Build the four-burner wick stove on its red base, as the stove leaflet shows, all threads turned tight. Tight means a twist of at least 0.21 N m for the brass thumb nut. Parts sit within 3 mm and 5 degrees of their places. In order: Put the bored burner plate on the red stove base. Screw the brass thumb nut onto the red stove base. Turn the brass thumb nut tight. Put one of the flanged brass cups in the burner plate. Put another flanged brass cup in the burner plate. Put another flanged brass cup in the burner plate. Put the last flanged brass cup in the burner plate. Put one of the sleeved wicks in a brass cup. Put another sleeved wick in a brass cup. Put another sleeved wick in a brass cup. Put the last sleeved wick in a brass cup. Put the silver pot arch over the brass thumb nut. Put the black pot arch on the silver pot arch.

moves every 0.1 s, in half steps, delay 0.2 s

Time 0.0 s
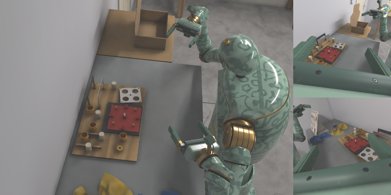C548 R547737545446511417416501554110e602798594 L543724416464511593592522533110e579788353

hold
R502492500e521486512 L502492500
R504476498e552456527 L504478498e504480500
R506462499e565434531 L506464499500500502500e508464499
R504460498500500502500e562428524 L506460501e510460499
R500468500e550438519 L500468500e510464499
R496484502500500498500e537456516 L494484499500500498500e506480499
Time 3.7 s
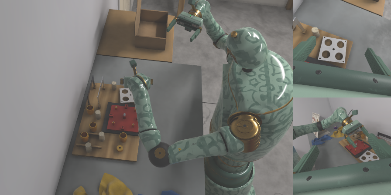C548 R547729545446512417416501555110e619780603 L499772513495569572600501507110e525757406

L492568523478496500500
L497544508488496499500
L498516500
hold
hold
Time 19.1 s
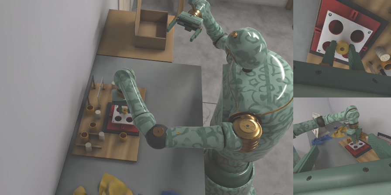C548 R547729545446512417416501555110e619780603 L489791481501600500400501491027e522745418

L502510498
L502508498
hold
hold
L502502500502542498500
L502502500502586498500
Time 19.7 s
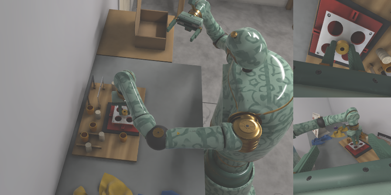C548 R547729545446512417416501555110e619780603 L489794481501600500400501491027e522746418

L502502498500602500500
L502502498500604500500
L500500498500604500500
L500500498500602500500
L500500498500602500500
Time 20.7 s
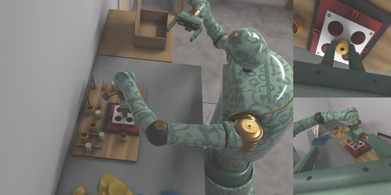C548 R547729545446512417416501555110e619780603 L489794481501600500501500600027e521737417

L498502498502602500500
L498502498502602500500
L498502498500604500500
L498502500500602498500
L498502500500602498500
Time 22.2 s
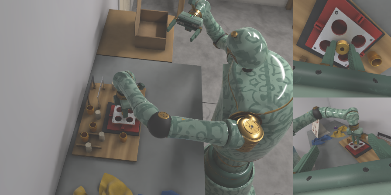C548 R548729545446512417416501555110e619780603 L488794481501600500522500402027e522728418

hold
hold
hold
L502502498500500500512
hold
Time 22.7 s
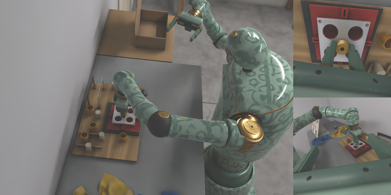C548 R547729545446512417416501555110e619780603 L488794481501600500477500403027e522727419

hold
hold
L500500500500476500500
L502500498500432500500
L502498498500404500500
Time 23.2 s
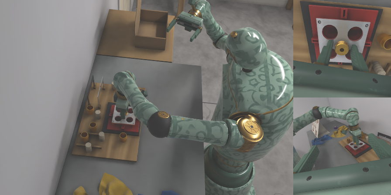C548 R547729545446512417416501555110e619780603 L489794481501600500476500403039e522727419

L502498500500394500500
L500498500500394500500
L500500500498394500500
L502500500498394502500
L502498500500392502500
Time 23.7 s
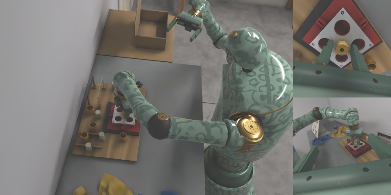C548 R547729545446512417416501555110e619780603 L489794481502600501556500417039e522729418

L502498500500394500500
L500500500500394500500
L500500500500394502500
L500498500498394502500e500518496
L502498500498394500500
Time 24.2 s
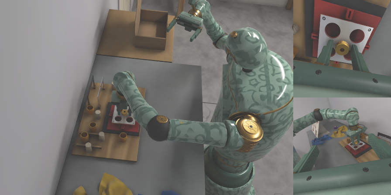C548 R547729545446512417416501555110e619780603 L489794481502600501600498503039e522731418

L502500500500396500500
L500500500500394502500
L500498498500394500500
L502498500500394500500
L500500500498394500500
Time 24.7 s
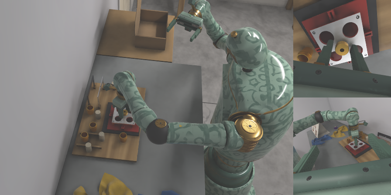C548 R547729545446512417416501555110e619780603 L489794481501600500551499586039e522736417

L500500500498394500500
L502498500498394500500
L502498500500394500500
L500500500500394502500
L500500500498394500500e502524502
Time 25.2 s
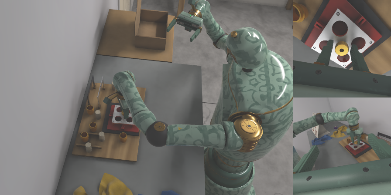C548 R547729545446512417416501555110e619780603 L489794481502600500455501589039e522740417

L502498500498392500500
L502498500500394500500
L502500500500394500500
L500500498498396500500
L500500500498394500500
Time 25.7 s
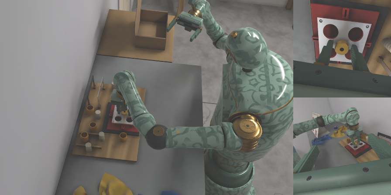C548 R547729545446512417416501555110e619780603 L489794481502600501400502510039e522745417

L500498500500418500500
L502498500500460500500
hold
hold
hold
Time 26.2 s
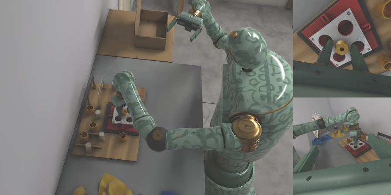C548 R547729545446512417416501555110e619780603 L489794481502600500422502437039e522749418

L500500500500500500461
hold
hold
hold
L500500498500524500500
L502500498500566500500
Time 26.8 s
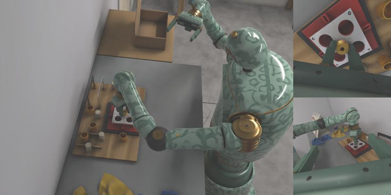C548 R547729545446512417416501555110e619780603 L489794481502600500422501437027e522749418

L500500498500596500500
L500500498502606500500
L500500498502608500500
L500500498500606500500e498484500
L500500498500606500500
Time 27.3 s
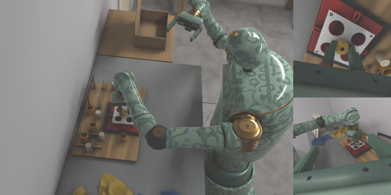C548 R548729545446512417416501555110e619780603 L489794481502600500400502494027e522745418

L500500498500606500500
L498502498500604500500
L498502498502604500500
L498502498502604500500
L498502498500604500500
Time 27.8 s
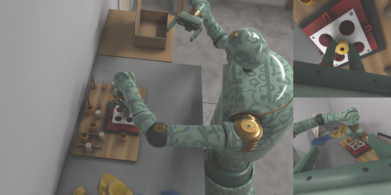C548 R548729545446512417416501555110e619780603 L489794481501600500441501581027e522740417

L498502500502606500500
L498502500502606500500
L498502500502606500500
L498502500502606500500e500494500
L498502500502606498500
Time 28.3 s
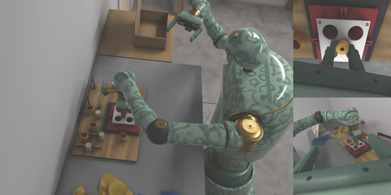C548 R548729545446512417416501555110e619780603 L489794481501600500536500593027e522735417

L498502500502606498500
L500502500502606498500
L500502502502606498500
L500502502502606498500
L500502500500604498500
